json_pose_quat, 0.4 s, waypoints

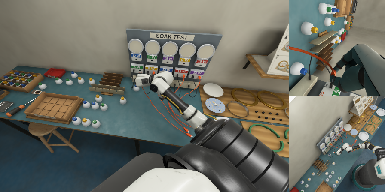R 535 -368 179, 74 -34 -59, 39 92 -4, 1, tips 15 36 124, 15 59 126, 6 45 63, -10 43 56, -22 42 51. Base. Head -36 50. Camera 54 -51 717, 52 -38 -77, -59 -81 0
{"arm": {"position": [0.535, -0.368, 0.179], "rotation": [0.442, 0.168, 0.874, -0.109], "gripper": 0.001, "thumb": [0.015, 0.036, 0.124], "index": [0.015, 0.059, 0.126], "middle": [0.006, 0.045, 0.063], "ring": [-0.010, 0.043, 0.056], "little": [-0.022, 0.042, 0.051]}, "base": [0.000, 0.000, 0.000], "head": [-0.629, 0.868]}

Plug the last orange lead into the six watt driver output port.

{"arm": {"position": [0.605, -0.412, 0.166], "rotation": [0.436, 0.303, 0.834, -0.154], "gripper": 0.000, "thumb": [0.017, 0.054, 0.118], "index": [0.019, 0.041, 0.119], "little": [-0.021, 0.042, 0.051]}}
